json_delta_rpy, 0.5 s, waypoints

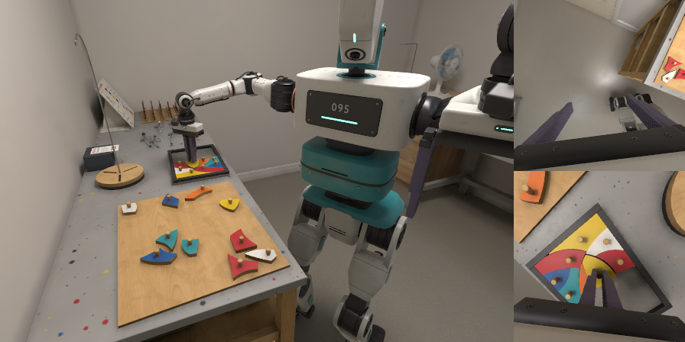R 149 -656 49, 0 0 -100, 21 -98 0, 13. L 409 317 311, 0 0 -100, 0 -100 0, 128. Base. Camera 850 295 573, -69 -57 -46, -63 78 -2

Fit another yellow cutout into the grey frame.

{"right": {"position": {"x": 0.7, "y": 3.2, "z": -7.1}, "rotation": {"roll": -0.1, "pitch": 0.0, "yaw": 0.0}, "grip": 0.00}, "left": {"position": {"x": 0.2, "y": -0.1, "z": -0.5}}}
